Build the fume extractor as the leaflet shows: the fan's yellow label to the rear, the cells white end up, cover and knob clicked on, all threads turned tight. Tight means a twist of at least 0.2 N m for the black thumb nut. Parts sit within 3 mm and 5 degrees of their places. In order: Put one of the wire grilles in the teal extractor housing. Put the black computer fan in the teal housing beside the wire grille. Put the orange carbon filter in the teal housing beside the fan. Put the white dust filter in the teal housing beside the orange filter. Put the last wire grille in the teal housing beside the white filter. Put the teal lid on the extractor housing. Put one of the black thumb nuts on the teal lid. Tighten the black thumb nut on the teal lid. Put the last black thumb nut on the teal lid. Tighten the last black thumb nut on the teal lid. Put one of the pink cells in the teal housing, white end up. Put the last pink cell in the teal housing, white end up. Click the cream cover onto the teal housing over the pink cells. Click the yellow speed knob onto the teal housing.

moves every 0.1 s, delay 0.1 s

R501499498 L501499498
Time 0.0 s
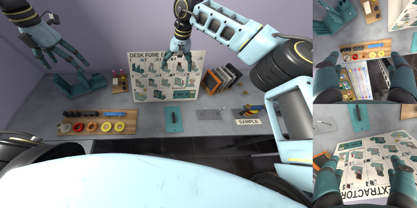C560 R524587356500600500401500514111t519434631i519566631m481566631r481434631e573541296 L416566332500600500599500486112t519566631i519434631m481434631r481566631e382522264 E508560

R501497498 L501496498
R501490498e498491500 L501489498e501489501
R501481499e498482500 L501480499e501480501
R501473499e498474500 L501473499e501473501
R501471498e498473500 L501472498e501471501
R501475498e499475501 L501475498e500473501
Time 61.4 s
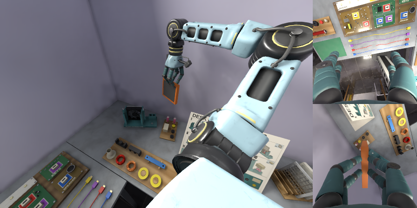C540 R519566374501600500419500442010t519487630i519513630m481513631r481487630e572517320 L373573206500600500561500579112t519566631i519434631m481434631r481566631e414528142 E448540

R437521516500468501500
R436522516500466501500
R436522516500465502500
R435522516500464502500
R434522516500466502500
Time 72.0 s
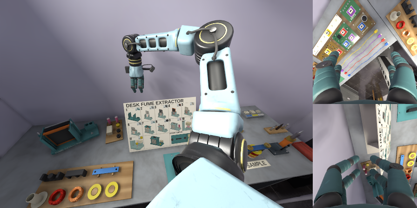C540 R475578376500600500498500400023t519480631i519519631m481519631r481481631e536517336 L373572205500600500561500579112t519566631i519434631m481434631r481566631e417528140 E448540

B486501431
B487501437
B488501444
B490501452
B492500461
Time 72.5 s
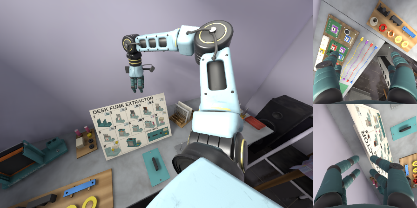C540 R475578376499600500498500400023t519480631i519519631m481519631r481481631e537517336 L373572206500600500561500579112t519566631i519434631m481434631r481566631e416528141 E448540

B495500471
B497500481
B498500491
hold
hold
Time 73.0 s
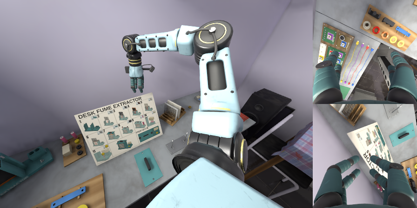C540 R475578376500600500498500400023t519480631i519519631m481519631r481481631e540517335 L373573206500600500561500579112t519566631i519434631m481434631r481566631e415528142 E448540

hold
hold
hold
R511500503500502500500
R522501507500504500500
R537502512500509500500
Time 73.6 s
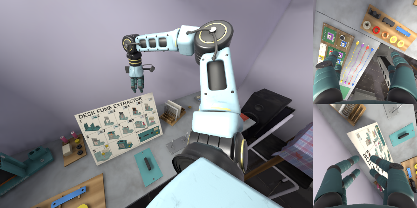C540 R476578376500600500497500400023t519480631i519519631m481519631r481481631e541517335 L373573206500600500561500579112t519566631i519434631m481434631r481566631e415528142 E448540

R550503517500513500500
R560504520500519500500
R565504522500524500500
R568505523500527499500
R568507524500528499500
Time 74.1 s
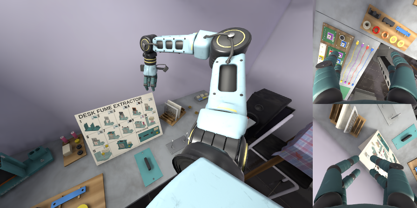C540 R492579382499600500481500402023t519480631i519519631m481519631r481481631e554521334 L373573205500600500561500579112t519566631i519434631m481434631r481566631e415528142 E448540

R568513523500528499500
R566520523500527499500
R562531521500523499500
R556541519500519498500
R546553515501514498500
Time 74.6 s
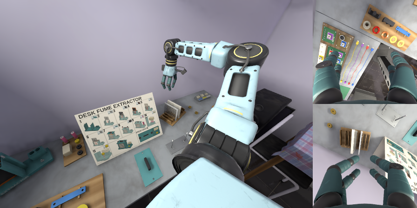C540 R521585393498600500443499418023t519480631i519519631m481519631r481481631e568529332 L373572206500600500561500579112t519566631i519434631m481434631r481566631e415528142 E448540

R537560511501510498500
R525561507501506499500
R517556504
R509545501
R505533500
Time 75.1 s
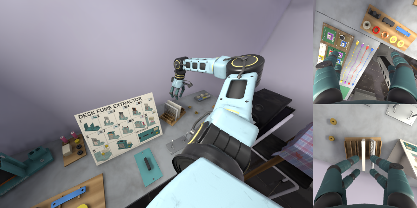C540 R535608398500600500432499426023t519480631i519519631m481519631r481481631e571537332 L373572206500600500561500579112t519566631i519434631m481434631r481566631e415528142 E448540

R502519499
hold
hold
hold
R501499499
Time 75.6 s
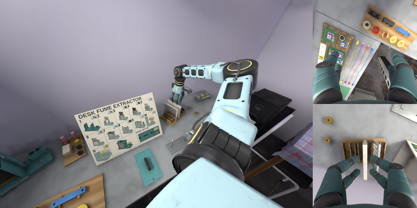C540 R536617399500600500432500427023t519480631i519519631m481519631r481481631e571540333 L373572206500600500561500579112t519566631i519434631m481434631r481566631e415528142 E448540

hold
R501504499
R500512499
R500518499
R500520499
R500516498t500505500i500495500m500495500r500505500
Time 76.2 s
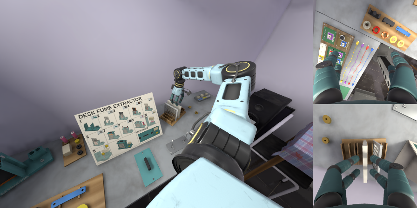C540 R536621399500600500432500427023t519480631i519519631m481519631r481481631e571542334 L373572206500600500561500579112t519566631i519434631m481434631r481566631e415528142 E448540

R500509498
Rt500505500i500495500m500495500r500505500
Rt500505500i500495500m500495500r500505500
Rt500505500i500495500m500495500r500505500
Rt500505500i500495500m500495500r500505500
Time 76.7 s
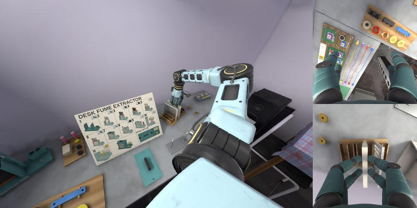C540 R536624398500600500432500427010t519487631i519514631m481514631r481486631e571544335 L373572206500600500561500579112t519566631i519434631m481434631r481566631e415528142 E448540

Rt500501499i500498499m500498499r500502499
Rt500506497i500489495m500489495r500510495
R501500499t500512494i500481490m500480490r500519490
Rt500516492i500476487m500476487r500524487
Ri500477488r500523488
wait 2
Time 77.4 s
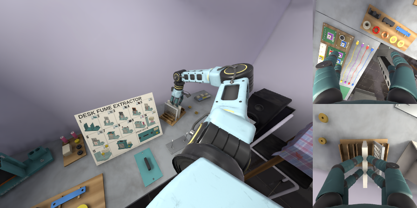C540 R536625398500600500432500427006t519489630i519511630m481511631r481489630e571544335 L373572206500600500561500579112t519566631i519434631m481434631r481566631e415528142 E448540

Rt500514494
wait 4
R500499499
hold
hold
R500489498500499500500
R500476498
R499459498
R499446497
R495436495
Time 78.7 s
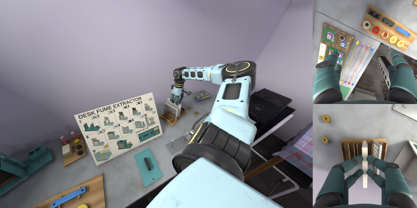C540 R536618398500600500433500426006t519489630i519511630m481511631r481489630e571541333 L373572206500600500561500579112t519566631i519434631m481434631r481566631e415528142 E448540

R491430491e501477491
R486428487
R482428484
R478430481
R474431478
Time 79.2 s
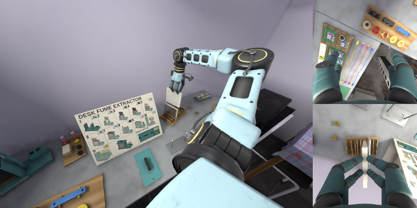C540 R532591395500600501433501426006t519489630i519511630m481511631r481489630e572530329 L373572206500600500561500579112t519566631i519434631m481434631r481566631e415528142 E448540

R472433476
R470435475
R471441476
R474448479
R480459483
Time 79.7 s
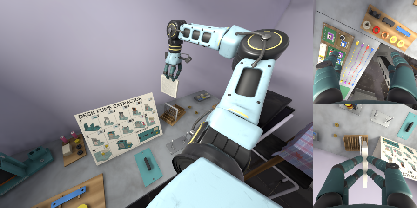C540 R521564387500600501433501426006t519489630i519511630m481511631r481489630e567519326 L373572206500600500561500579112t519566631i519434631m481434631r481566631e415528142 E448540

R486470487
R492482492
hold
hold
hold
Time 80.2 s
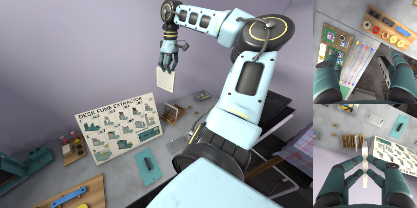C540 R515552382500600500433500426006t519489630i519511630m481511631r481489630e563514324 L373573206500600500561500579112t519566631i519434631m481434631r481566631e415528142 E448540

hold
R501500499500501500500
hold
B500500504
R501499499500500500500 B501500512
R500499499 B502500521
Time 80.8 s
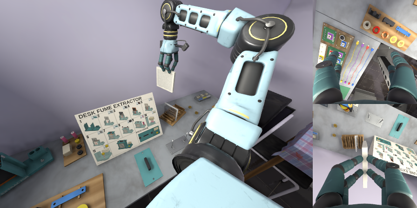C540 R515552382500600500432500426006t519489630i519511630m481511631r481489630e563514324 L373572206500600500561500579112t519566631i519434631m481434631r481566631e415528142 E448540

B503500530
B504500538
B505500545
B506501552
B506501559
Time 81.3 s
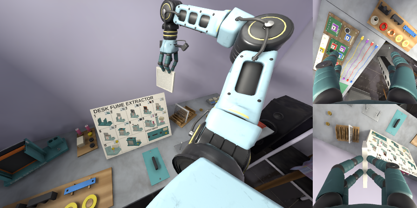C540 R515552382500600500432500426006t519489630i519511630m481511631r481489630e562514324 L373572206500600500561500579112t519566631i519434631m481434631r481566631e415528142 E448540

B507501565
B507500569
B507500574
B508501577
B509501580
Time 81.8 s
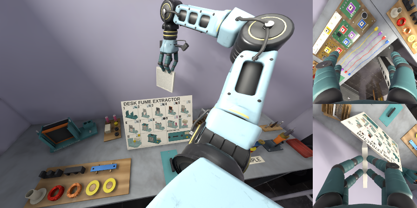C540 R515552382500600500432500426006t519489630i519511630m481511631r481489630e563514324 L373573206500600500561500579112t519566631i519434631m481434631r481566631e415528142 E448540

B508501582
B508501583
B509501582
B509501581
B508501579
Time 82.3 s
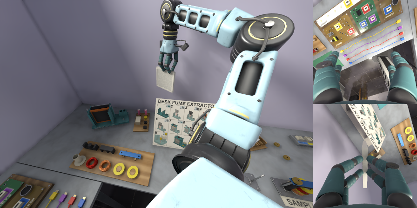C540 R515552382500600500432500426006t519489630i519511630m481511631r481489630e563514324 L373572206500600500561500579112t519566631i519434631m481434631r481566631e415528142 E448540

B507501576
B507501572
B507500567
B506500562
B506500556
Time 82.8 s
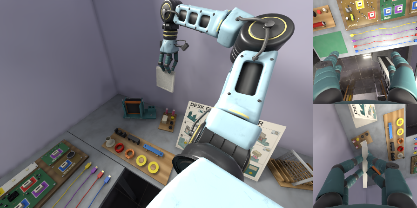C540 R515552382500600500432500426006t519489630i519511630m481511631r481489630e563514324 L373573206500600500561500579112t519566631i519434631m481434631r481566631e415528142 E448540

B505501549
B504501541
B503500533
B503500525
B502500517
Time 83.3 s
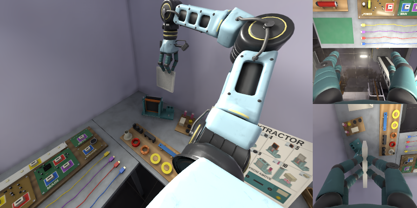C540 R515552382500600500432500426006t519489630i519511630m481511631r481489630e563514324 L373573206500600500561500579112t519566631i519434631m481434631r481566631e415528142 E448540

B501500508
hold
hold
hold
hold
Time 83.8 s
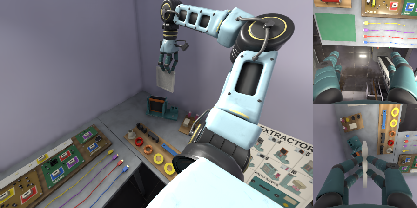C540 R515552382500600500432500426006t519489630i519511630m481511631r481489630e563514324 L373572206500600500561500579112t519566631i519434631m481434631r481566631e415528142 E448540

hold
R496507506500497500500
R492517514500492500500
R486529524500484501500
R481540531500476501500
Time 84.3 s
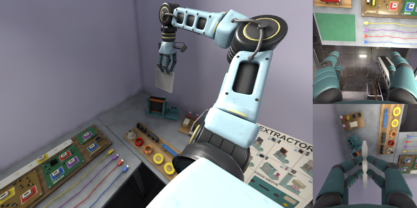C540 R513554384500600500435500424006t519489630i519511630m481511631r481489630e561514326 L373572206500600500561500579112t519566631i519434631m481434631r481566631e415528142 E448540

R478550536500471501500
R478557537500470501500
R481559531500476501500
R486557524501483501500
R492548514
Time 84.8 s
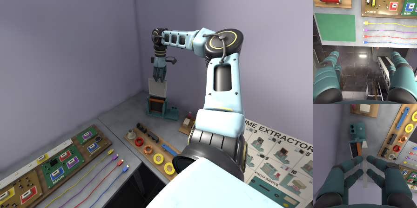C540 R505577398500600498468498405006t519489630i519511630m481511631r481489630e550521335 L373572206500600500561500579112t519566631i519434631m481434631r481566631e415528142 E448540

R496536507501495501500
R499521502
R500510500
hold
hold
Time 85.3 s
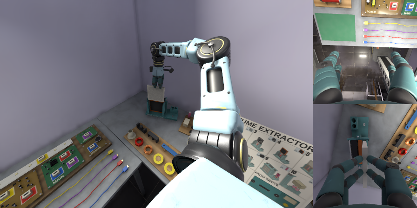C540 R503588401499600499474499404006t519489630i519511630m481511631r481489630e547526339 L373572205500600500561500579112t519566631i519434631m481434631r481566631e415528142 E448540

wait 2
R501500498501500500500
R502501498501501501500
R502502498
R502504499
R502505499
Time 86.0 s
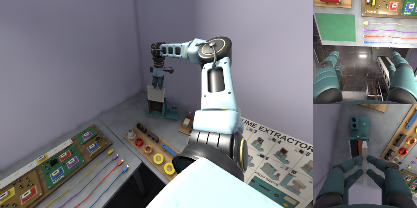C540 R503589401499600500473499404006t519489630i519511630m481511631r481489630e548526339 L373572206500600500561500579112t519566631i519434631m481434631r481566631e415528142 E448540

R502506499
R501506499
R501506499
R501506499
R501506498
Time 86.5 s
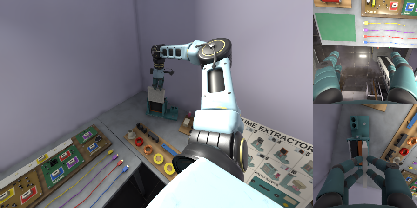C540 R503592401498600500473499404006t519489630i519511630m481511631r481489630e548527339 L373572206500600500561500579112t519566631i519434631m481434631r481566631e415528142 E448540

R501506498
R500505499
R500504499
hold
hold
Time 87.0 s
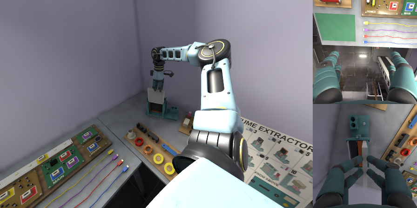C540 R503594401498600500473499404006t519489630i519511630m481511631r481489630e548528340 L373572206500600500561500579112t519566631i519434631m481434631r481566631e415528142 E448540

hold
hold
R501508499
R501519499t500513495i500477488m500476487
R501533499
R501541499
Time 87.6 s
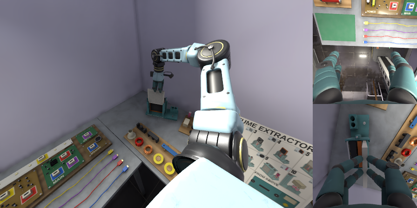C540 R503597401498600500473499404006t519489630i519511630m481511631r481489630e548529340 L373572206500600500561500579112t519566631i519434631m481434631r481566631e415528142 E448540

R501546498
R501544498
R501536498
R501527499t500510496i500483492m500482491r500517492
R501515499t500504499i500494498m500494498r500506498
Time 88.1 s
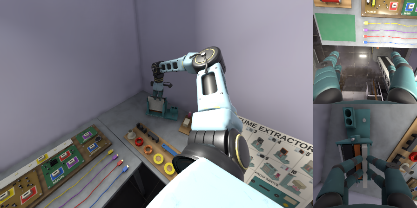C540 R503614401499600499473499404006t519489631i519511630m481511631r481489631e546534342 L373572205500600500561500579112t519566631i519434631m481434631r481566631e415528142 E448540

Rt500499500i500501500m500501500r500499500
R500501499t500497500i500503500m500503500r500497500
Rt500495500i500505500m500505500r500495500
Rt500494500i500506500m500506500r500494500
Rt500496500i500504500m500504500r500496500
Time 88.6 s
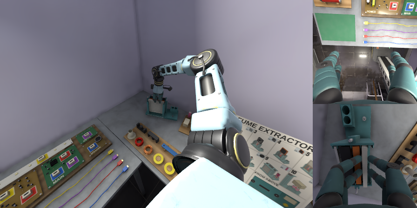C540 R503618401498600500473499404012t519485631i519514631m481514631r481486631e545535343 L373572205500600500561500579112t519566631i519434631m481434631r481566631e415528142 E448540

hold
Ri500501500
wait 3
R501488498
R501475497i500499500m500499500r500501500
R501457493t500505499i500493498m500492498r500507498e512487493
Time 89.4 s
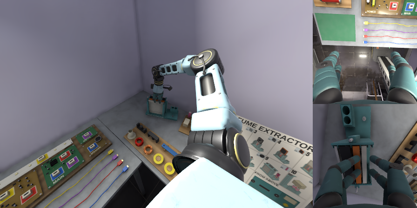C540 R503617401498600500473499404020t519482631i519518631m481518631r481482631e546535343 L373572205500600500561500579112t519566631i519434631m481434631r481566631e415528142 E448540

R501444489t500501500i500499500m500499500r500501500
R501434480500500499500t500506498i500491497m500491497r500509497
R501431473t500499501i500502501m500502501r500498501
R501434468500500498500i500502501
R501441468
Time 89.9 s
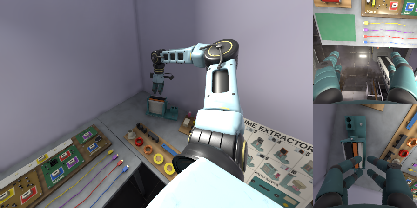C540 R503593395499600501473500404012t519485630i519513630m481513630r481487630e553528338 L373572205500600500561500579112t519566631i519434631m481434631r481566631e415528142 E448540

R502454472t500499500
R502467479
R501481487
hold
R501496497
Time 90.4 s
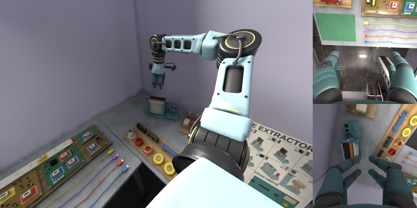C540 R503578387500600501473501404016t519483631i519516631m481516631r481484631e558521333 L373573206500600500561500579112t519566631i519434631m481434631r481566631e415528142 E448540

hold
hold
hold
R501500499 B500500498
B499500492
B498501484
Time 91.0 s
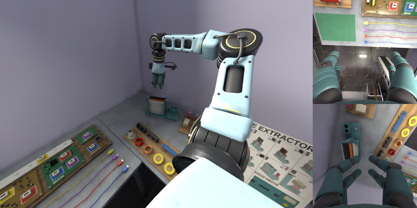C540 R503577386500600500473500404016t519483631i519516631m481516631r481484631e558521332 L373573206500600500561500579112t519566631i519434631m481434631r481566631e415528142 E448540

B497501475
B496501467
B495501459
B495501452
B494502445
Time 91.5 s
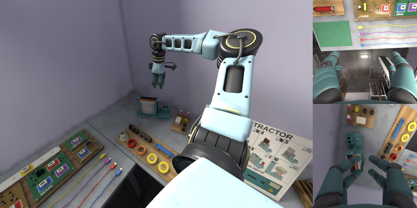C540 R503577386500600500473500404016t519483631i519516631m481516631r481484631e558521332 L373573206500600500561500579112t519566631i519434631m481434631r481566631e415528142 E448540

B493502439
B492502433
B492502429
B492503425
B491503421
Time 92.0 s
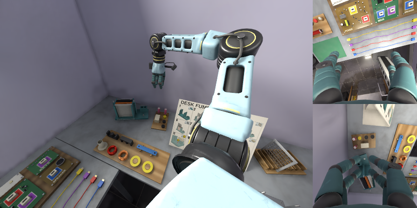C540 R503578386500600500473500404016t519483631i519516631m481516631r481484631e558521332 L373573206500600500561500579112t519566631i519434631m481434631r481566631e415528142 E448540

B491503419
B491503418
B491503417
B490503417
B491503419
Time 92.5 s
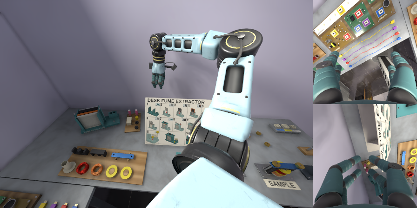C540 R503578386500600500473500404016t519483631i519516631m481516631r481484631e558521332 L373573206500600500561500579112t519566631i519434631m481434631r481566631e415528142 E448540

B491502422
B492502425
B492502428
B492503433
B493502439
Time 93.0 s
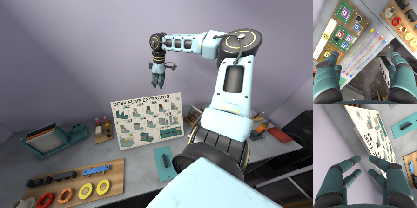C540 R503578386500600500473500404016t519483631i519516631m481516631r481484631e561521330 L373572206500600500561500579112t519566631i519434631m481434631r481566631e413528144 E448540

B494502445
B495501452
B495501459
B496501467
B497501475
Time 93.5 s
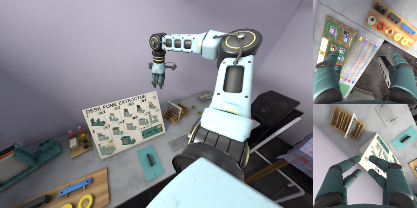C540 R503578386500600500473500404016t519483631i519516631m481516631r481484631e558521332 L373573206500600500561500579112t519566631i519434631m481434631r481566631e415528142 E448540

B498501483
B499500492
hold
hold
hold
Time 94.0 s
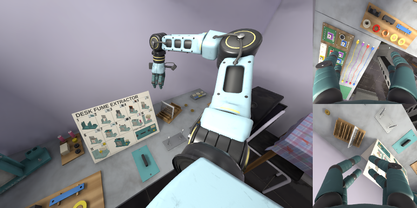C540 R503578386500600500473500404016t519483631i519516631m481516631r481484631e558521332 L373573206500600500561500579112t519566631i519434631m481434631r481566631e415528142 E448540

hold
hold
R506509501500502500500
R512521505500505500500
R521537510500510500500
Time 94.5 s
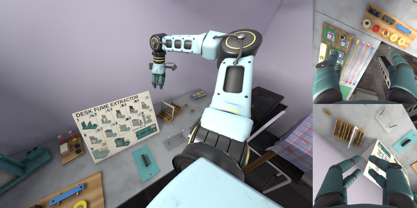C540 R504579386500600500472500404016t519483631i519516631m481516631r481484631e558521332 L373573206500600500561500579112t519566631i519434631m481434631r481566631e415528142 E448540

R528550513500516500500
R533560515500521500500
R535564516501524500500
R534563516501523500500
R531557514501521500500
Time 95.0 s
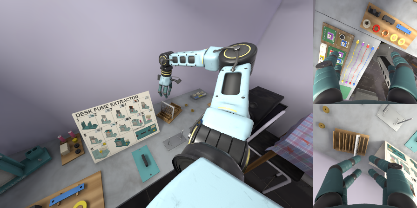C540 R515601392500600500449500414017t519483631i519516631m481516631r481484631e563529334 L373572206500600500561500579112t519566631i519434631m481434631r481566631e415528142 E448540

R525545511501515500500
R518533508501510500500
R511519504
R506509501
hold
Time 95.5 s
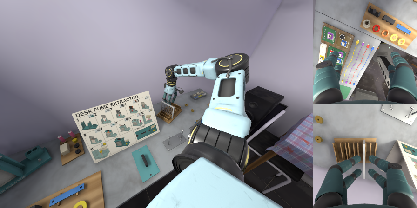C540 R524617397500600500434500425017t519483631i519516631m481516631r481484631e565537336 L373572206500600500561500579112t519566631i519434631m481434631r481566631e415528142 E448540

hold
hold
R500507499
R500516499500500499500
R500520499
R501519499t500505500i500495500m500495500r500505500
